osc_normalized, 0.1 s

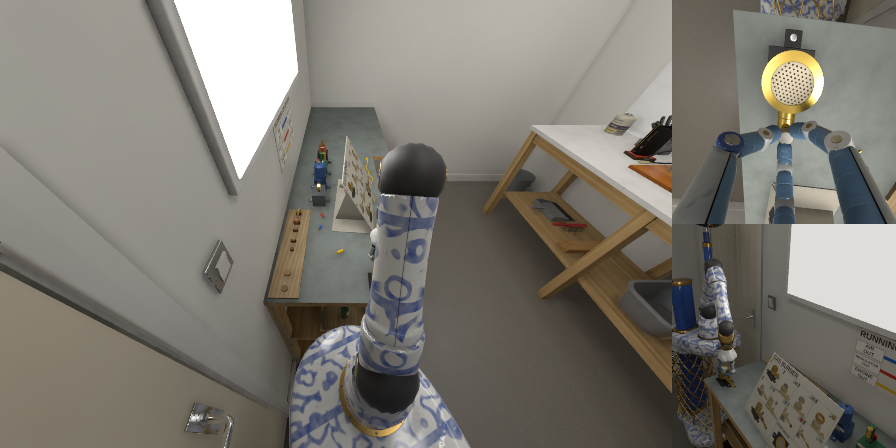R 398 -234 86, -1 0 -100, 76 65 -1, 12, tips 0 -12 146, 14 7 146, -12 7 145. Base. Camera 14 118 759, 64 -29 -71, -42 -91 0

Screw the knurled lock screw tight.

[-0.003, -0.001, -0.001, -0.003, 0.003, -0.331, 0.99, 0.000, 0.000, 0.000, 0.000, 0.000, 0.000, 0.000, 0.000, 0.000, 0.000, 0.000, 0.000]
